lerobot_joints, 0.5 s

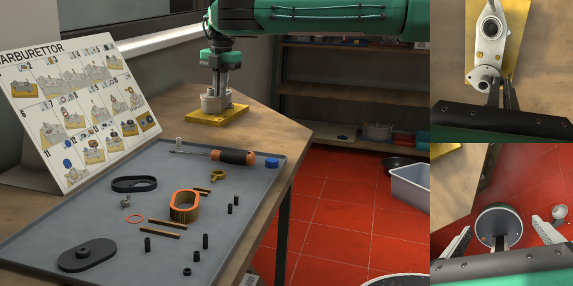R joints 102 37 -86 115 -77 96 -101, 487 -118 259, 0 0 -100, 0 -100 0, 110. L joints 89 25 -97 75 90 -83 -32, 698 134 89, 1 0 -100, -99 -13 -1, 8. Torso joints 575. Base. Camera -62 1171 404, 56 -75 -34, -80 -60 1
{"right_j1.pos": 101.8, "right_j2.pos": 36.9, "right_j3.pos": -85.7, "right_j4.pos": 115.1, "right_j5.pos": -76.6, "right_j6.pos": 96.3, "right_j7.pos": -100.7, "right_grip.pos": 100, "left_j1.pos": 89.0, "left_j2.pos": 25.2, "left_j3.pos": -96.6, "left_j4.pos": 75.5, "left_j5.pos": 90.0, "left_j6.pos": -82.6, "left_j7.pos": -32.0, "left_grip.pos": 7, "t1.pos": 575.2, "forward.pos": 0.0, "left.pos": 0.0, "turn_left.pos": 0.0}

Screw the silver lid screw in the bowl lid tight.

{"right_j1.pos": 101.6, "right_j2.pos": 37.0, "right_j3.pos": -85.8, "right_j4.pos": 115.2, "right_j5.pos": -76.9, "right_j6.pos": 96.1, "right_j7.pos": -100.7, "right_grip.pos": 100, "left_j1.pos": 88.1, "left_j2.pos": 25.3, "left_j3.pos": -95.6, "left_j4.pos": 75.2, "left_j5.pos": 89.2, "left_j6.pos": -83.0, "left_j7.pos": -88.2, "left_grip.pos": 0, "t1.pos": 577.7, "forward.pos": -0.1, "left.pos": 0.0, "turn_left.pos": 0.0}
